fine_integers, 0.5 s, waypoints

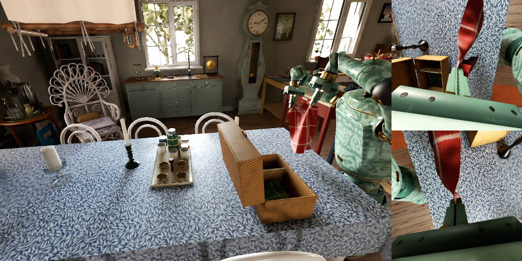R 460 -121 286, 11 36 -93, 96 19 19, 2. L 430 85 377, 27 -1 -96, -96 -4 -27, 1. Base. Camera 857 1073 683, 16 -88 -44, -99 -17 -3
45958,-12137,28569,-18334,-23102,-5386,175,42959,8518,37705,-21166,20461,-3066,131,0,0,0

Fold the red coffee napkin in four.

46767,-15350,30509,-19245,-24767,-3919,0,41829,7116,35042,-22507,19158,-2434,0,1,-1,-1
